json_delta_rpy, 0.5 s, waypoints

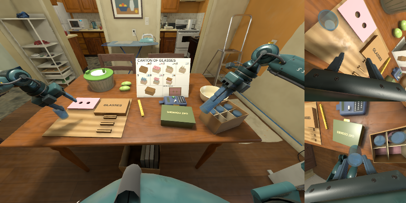R 427 -369 977, 7 41 -91, 18 -90 -39, 43. L 590 366 908, 31 -26 -91, 37 -85 37, 66. Base. Head -9 40. Camera 113 -14 1270, 76 -12 -64, -16 -99 0

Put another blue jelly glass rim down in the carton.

{"right": {"position": {"x": -4.6, "y": -125.7, "z": -18.6}, "rotation": {"roll": -24.4, "pitch": 4.3, "yaw": -0.2}, "grip": 0.31}, "left": {"position": {"x": 44.3, "y": 105.1, "z": -24.8}, "rotation": {"roll": 24.1, "pitch": -3.0, "yaw": 1.4}}}
